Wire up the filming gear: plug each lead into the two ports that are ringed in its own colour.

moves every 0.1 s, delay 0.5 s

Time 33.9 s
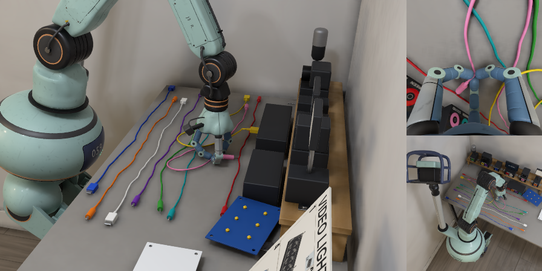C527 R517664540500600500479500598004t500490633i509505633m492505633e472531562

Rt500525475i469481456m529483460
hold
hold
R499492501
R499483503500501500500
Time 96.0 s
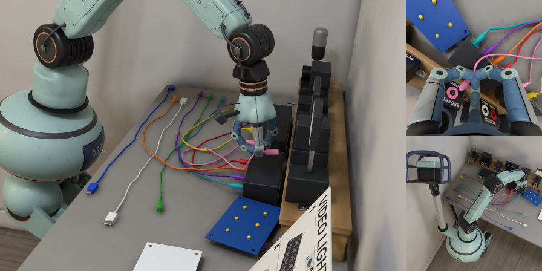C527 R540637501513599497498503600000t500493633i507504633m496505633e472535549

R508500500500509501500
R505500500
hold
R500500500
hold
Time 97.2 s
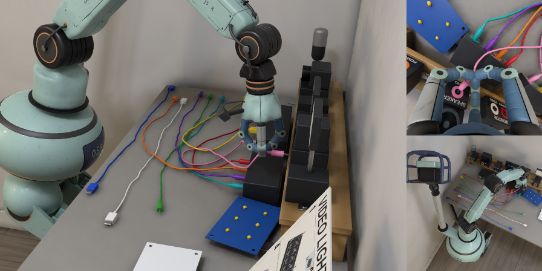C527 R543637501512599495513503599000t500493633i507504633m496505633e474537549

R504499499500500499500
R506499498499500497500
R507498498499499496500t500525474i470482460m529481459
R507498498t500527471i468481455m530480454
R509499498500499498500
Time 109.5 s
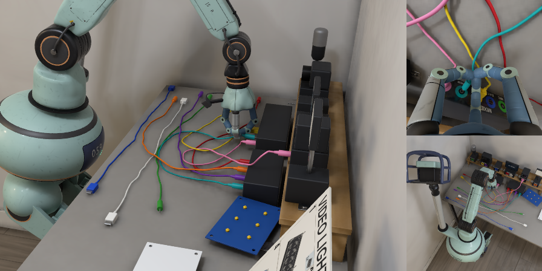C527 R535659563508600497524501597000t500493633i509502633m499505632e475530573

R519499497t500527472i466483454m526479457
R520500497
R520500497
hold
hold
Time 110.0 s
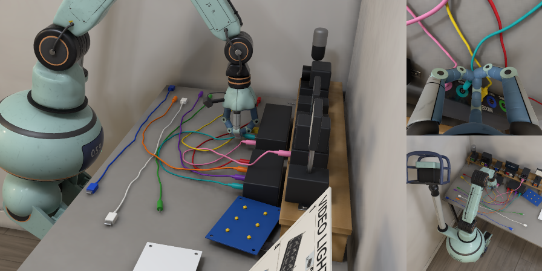C527 R536658563507600497524501597000t500494632i508502633m500506631e476531573

R515499498
R509500499
R501501501
R494500502
R490500503i466483454
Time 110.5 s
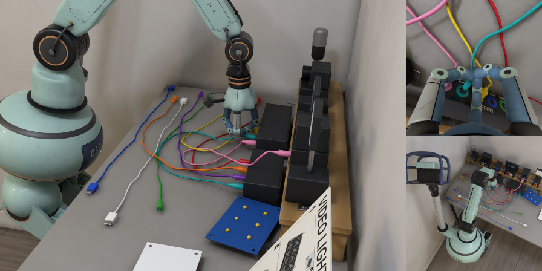C527 R536658563507600497525501597000t500494632i508502633m500506631e476531573

R488500503
R492500501t500524476i467484460m524479462
Rt500521480i470485467m522481469
Rt500518484i473487473m519483475
Rt500515488i476489479m515485481
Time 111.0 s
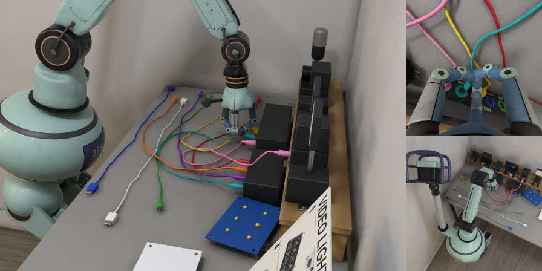C527 R533658564509600497524501597000t500495632i508502633m500507631e473529573

Rt500514489i478490482m513486484
hold
R501500500500502499500i478490481m514486483
R502499500500504497500
R503499499499505494500
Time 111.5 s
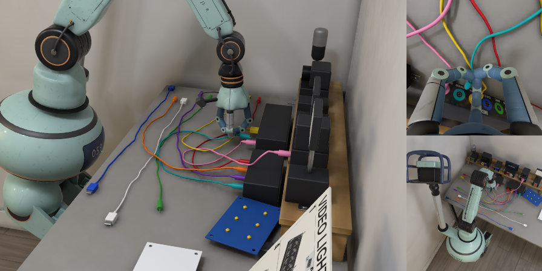C527 R531658564509600497524501597000t500495633i508502633m500506632e472528573

R503499499499507492500
R504498499499508493500
R506499498499506495500
R506499498499503497500
R503500499
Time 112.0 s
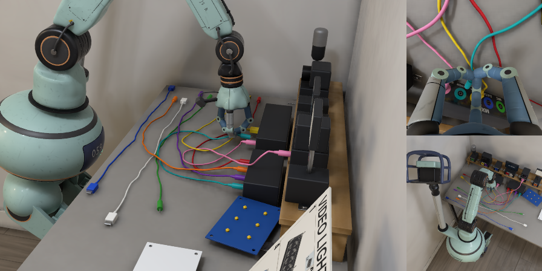C527 R532658564515599495530500595000t500494633i508502633m499506632e471528574

hold
hold
R501499500
R502499500
R502500500
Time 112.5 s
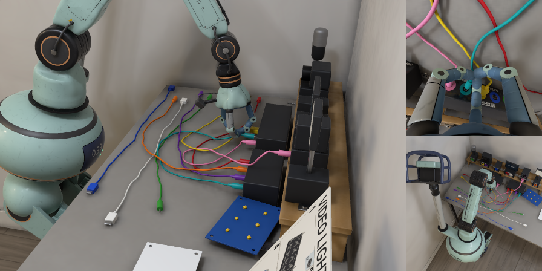C527 R535658563520598493537499593000t500494633i508502633m499506632e471527574

R503500500
R503500499t500516486i476489478m516485480
R504500499t500519483i473487473m519484476
R506502499500500499500t500521480i471486468m521482471
R508503499500499498500t500523477i468485463m523481466
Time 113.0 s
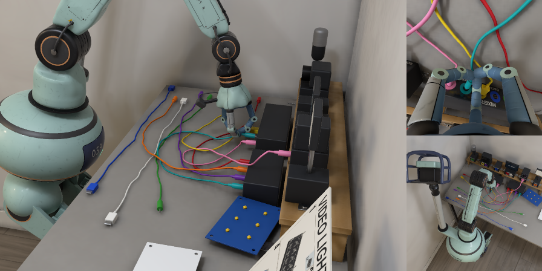C527 R535658563520598493537499593000t500494633i508502633m500506632e471527574

R510503498t500525474i467484458m525480461
R512501497t500527471i465483453m527479456
R514500497
R515500497
hold
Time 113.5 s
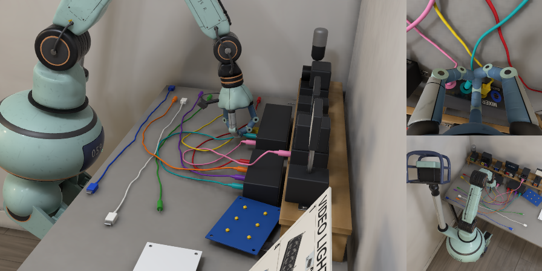C527 R537658563522597493537499593000t500495633i508502633m500506632e472528574

R515499497
hold
hold
R507500498
R501500500t500526472i466483454m527480457
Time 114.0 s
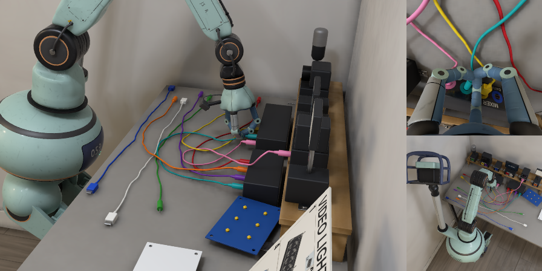C527 R538659562521598493537499593000t500495632i508502633m500506632e473529574

R499501500t500519481i472487468m520484471
R498501500t500501494i490497489m503495491
R498500500t500488500i506506499m487504500
R498500500t500486501i509509500m484506501
Rt500486502i510510501m483506503
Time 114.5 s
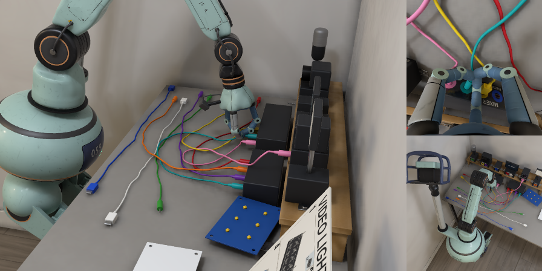C527 R537658562522597493537499593000t500495632i508502633m500506632e472528574

Rt500494501i506505501m489502503
Rt500499500i502501501m494500502
R500500500t500502500m497498502
R500499500i499499500
R497492501
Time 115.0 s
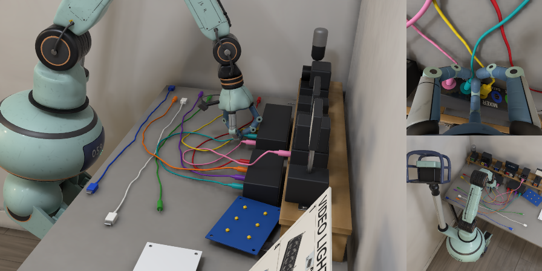C527 R536658562522597493536499593023t500480633i516510632m485511631e472528574

R494484502m498498501
R493479508500496501500m500499500
R494479516500490502500m502500499
R500484528500481503500
R507489537501474504500
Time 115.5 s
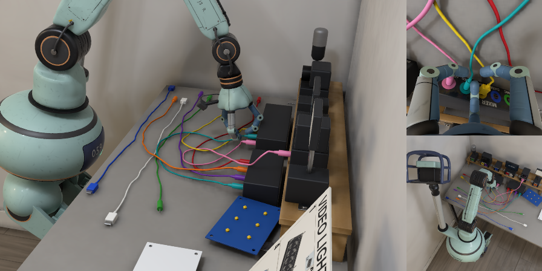C527 R536657563522597493536499593024t500481633i517510633m482510633e470527574

R512493542501470504500
R514495542500469504500
R514495543499469504500
R514495543499469504500
R515496543499469504500
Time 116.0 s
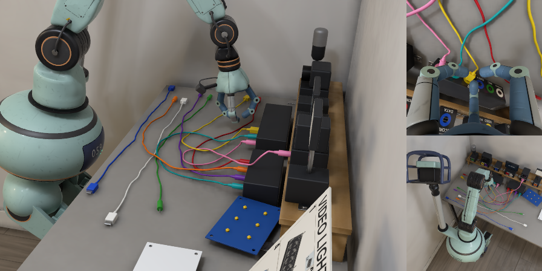C527 R535648574520598498511499599023t500481633i517510633m483509633e464523577

R515496543499469504500
R514495543498469503500
R514495543497469503500
R514496542497469503500
R514496542497470502500
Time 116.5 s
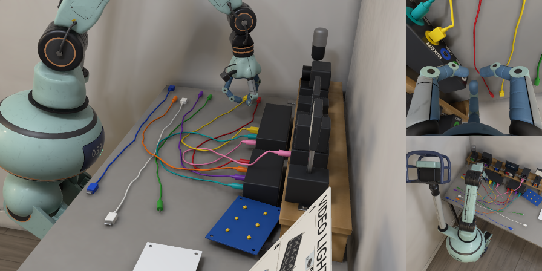C527 R544645600509599505450500586023t500481633i517510633m483509633e471527584

R513496540497472501500
R511497536497475501500
R508498526498481501500
R505498516499488500500
R503499508500494500500
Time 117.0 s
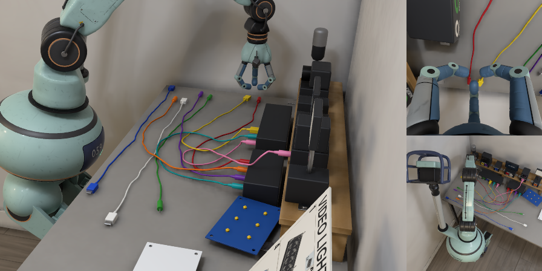C527 R551643620501600503413500549023t500481633i517510633m483509633e480535595

hold
hold
hold
R499508499
R499519498
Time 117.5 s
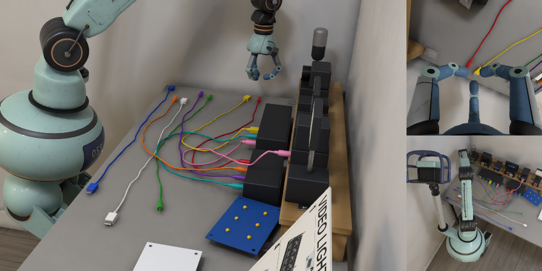C527 R555641633500600500402500520023t500481633i517510633m483509633e484541602

R500531497
R499539496500501499500
R499538497
R499532498t500505500i496498500m504498500
R500521500
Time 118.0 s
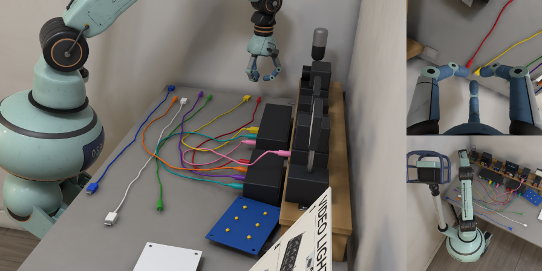C527 R555645632500600500402500520023t500481633i517510633m483509633e485542602

R500513500i496498500m504498500
R500506500t500504500i496497500m505498500
Rt500504500i496497500m504498500
Rt500504500i496497500m504497500
Rt500505500i495498500m504497500
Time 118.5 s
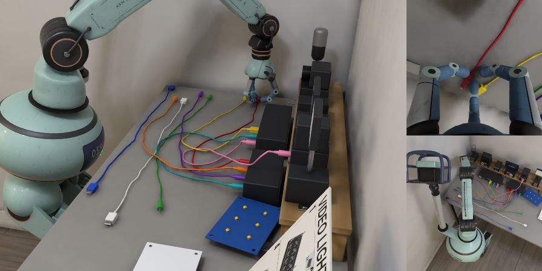C527 R555663631500600500402500521017t500485633i514508633m485508633e490549604

Rt500505500i495497500m505497500
Rt500506499i495497499m505497499
Rt500501499i498499499m506497499
Rt500503498i497498498m503498498
Rt500514489i483490484m517490484
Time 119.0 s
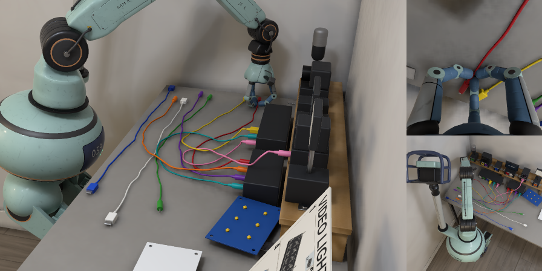C527 R555664631501600500402501521006t500489633i509505633m491506633e490550604

Rt500524478i472484467m527484467
Rt500529469i467481452m532481453
Rt500527471i468482454m531481455
Rt500526472i468482455m530481458
hold
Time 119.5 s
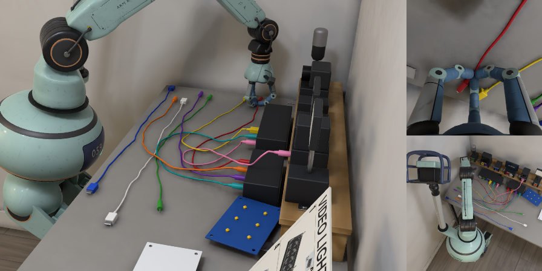C527 R555664631501600500402501521002t500491634i508505634m493504634e490550604

hold
R500490499
R500479496501501500500
R498470485501507500500
R496468472501513500500
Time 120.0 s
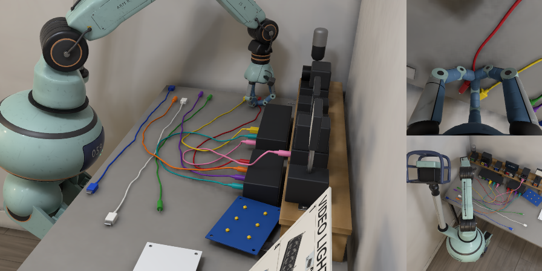C527 R555664631501600500402501521000t500494632i507503633m495505631e490550604

R495473458502519500500
R494481448502524500500
R493486444502526499500
R492488443502526499500
R492489443501526499500
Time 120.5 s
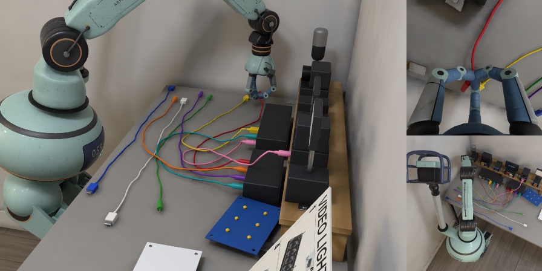C527 R554653625501600501405501531000t500494632i507503633m496505631e486542599

R493490443501526499500
R493490443501527498500
R492489442501527498500
R492489443500526498500
R493489443500526498500t500525474i469483458m528481461
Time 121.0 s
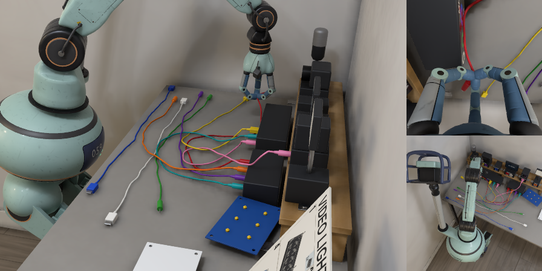C527 R549645595504600504429500571000t500494632i507503632m496505631e477532584

R493490443500527498500t500523478i471484464m526482467
R494491444500526498500t500520482i474486471m523484474
R501494449499523499500t500517486i477488477m520486479
R508498455499520499500t500514489i481490483m516488485
R513503470499513499500t500515487i479489480m518487482
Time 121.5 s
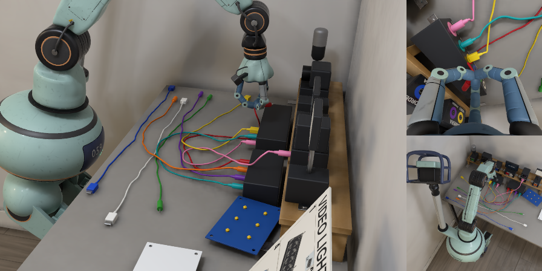C527 R545638561511599503477500597000t500494632i507503632m496505631e469526574

R514506484499506499500t500517485i477488477m520486479
R509505495t500519483i475487473m521485476
Rm522485475
Rt500520482i474486472m522484474
Ri474486471m523484474
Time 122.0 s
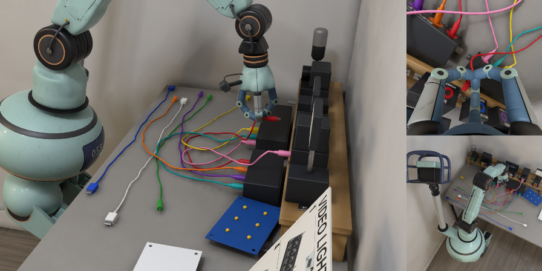C527 R546637540513599498511500599000t500494633i507503633m496505632e470528566

R500500500
hold
R502499500500504499500
R504499500500508499500
R505499501500511499500
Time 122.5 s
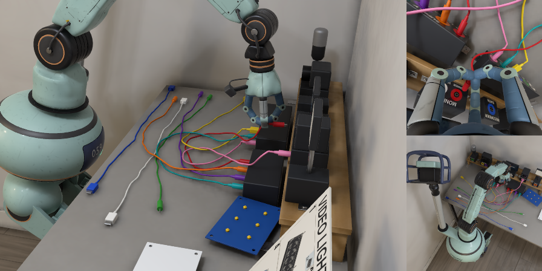C527 R549638538514599497512501599000t500494633i507503633m496505632e472530565

R506499501500512498500
R507498501500509498500
R507499500500506499500
Rt500519483i475487474m521485476
Rt500516487i479489480m518487482
Rt500515488i480490482m516488484
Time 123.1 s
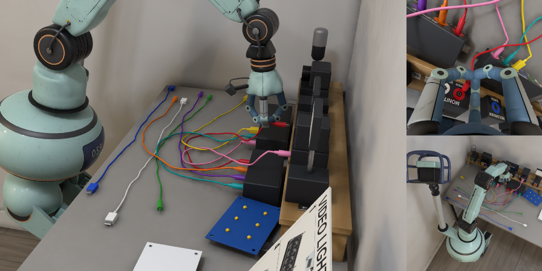C527 R550638538515599496525501597000t500494633i507503633m496505632e472530566

hold
hold
hold
R501501501
Ri480490481
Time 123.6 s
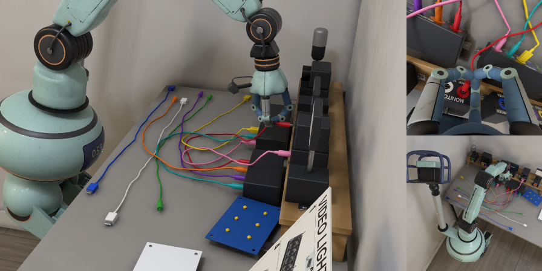C527 R553637538516599495532500595000t500494633i507503633m496505632e473530566

R502501500
hold
R502500499
R503500499
R503500500
R503500500t500516486i478489479m518487481
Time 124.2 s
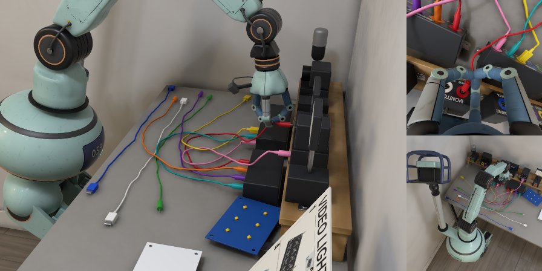C527 R553638538516599495532500595000t500494633i507503633m496505632e473531566

R505499499500500502500t500519483i475487474m521485476
R507498498500499503500t500521480i473486469m523484472
R510499498500499503500t500523477i471484464m526482467
R512499497t500525474i469483459m527481462
R513500497t500527471i467483454m528480457
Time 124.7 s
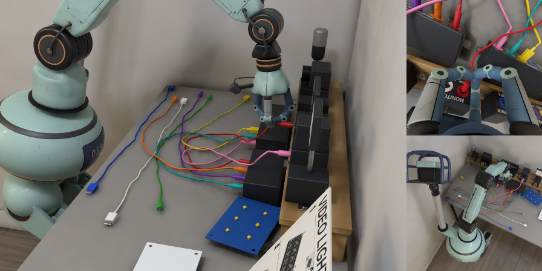C527 R554637538516599495532500595000t500494633i507503633m496505632e474531565

R512500497
R512499497
hold
hold
R505500499
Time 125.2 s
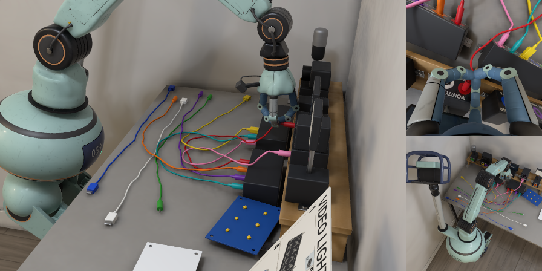C527 R557637538511599495531501595000t500494632i507503633m497505631e478535565

R500500500t500527472i468483455m528480458
R499500500t500519481i474487469m522484472
R499499501t500502493i492497489m504494491
R497499501t500489500i507506499m489503501
R494499501t500487501i510508500m485505502
R495499501t500487502i511509502m483506504
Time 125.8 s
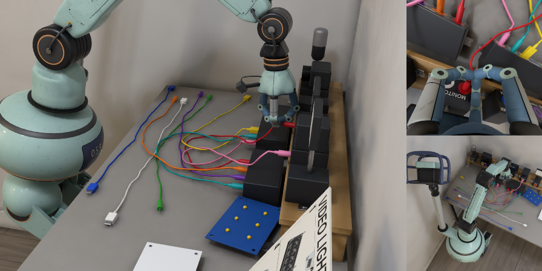C527 R556637538512599495531501595000t500494633i507503633m497506631e477534565

R496500501t500490501i506504502m492503502
Rt500492501i501501501
hold
hold
Rm496502502
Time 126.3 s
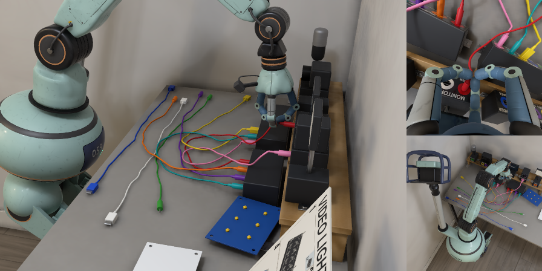C527 R555637538512599495531501595018t500483632i515509632m486509632e475532565

Rt500495502
hold
Rm495503502
Rt500496502
hold
Rt500496503m495503503
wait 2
Rm495502502
R494496499
R492489500
R486483503501499501500m496500500
R477479509501496501500m501499499
R472482521500490501500t500502498m503498498
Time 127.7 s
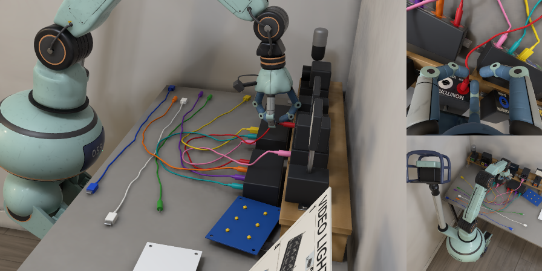C527 R555637538513599495530501595022t500481633i517510633m484510633e475532565

R470494533500483502500t500504498m504499499
R469501540501478502500m503499499
R468504543501476502500t500502499
R467506544500475503500
R468507544500475503500
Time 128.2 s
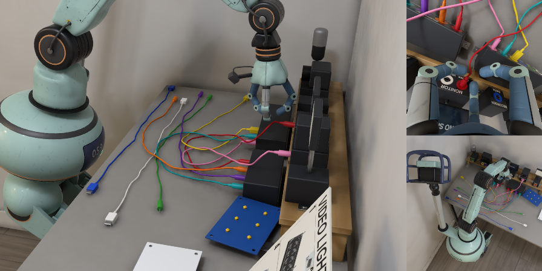C527 R548629541512599496526500597028t500477635i517510633m480511634e467525568

R468506543501476502500
R468506544501475502500
R468507544500475502500
R468507544500475502500
R468506544500476502500
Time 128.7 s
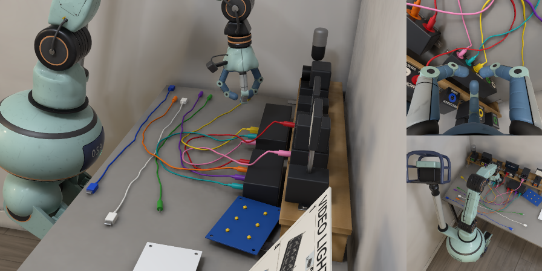C527 R531631564509600500484501599023t500481633i517510633m483510633e455518576

R468506544500476502500
R468507544499475502500
R468507544499476502500
R468507545499476502500
R468506544499476502500
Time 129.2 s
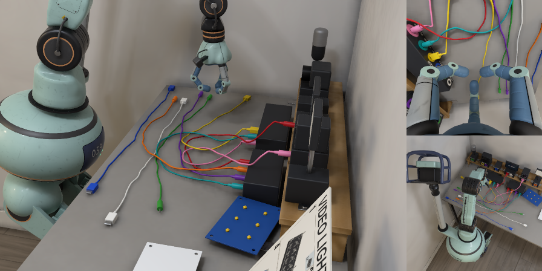C527 R514634588506600503441501581023t500481633i517510633m483510633e446514580

R469506543499476502500
R472506539500478501500
R478505531500483501500
R485503522500489501500
R492502513500493501500
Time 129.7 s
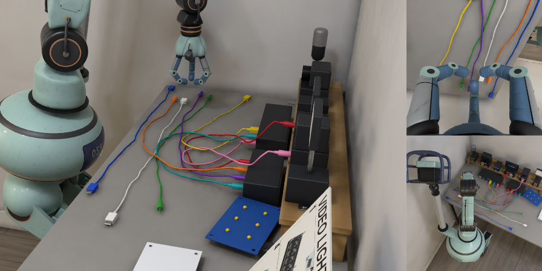C527 R497638612501600502411500546023t500481633i517510633m483510633e443513584

R496501505
R499500501501500500500
hold
hold
R501510499
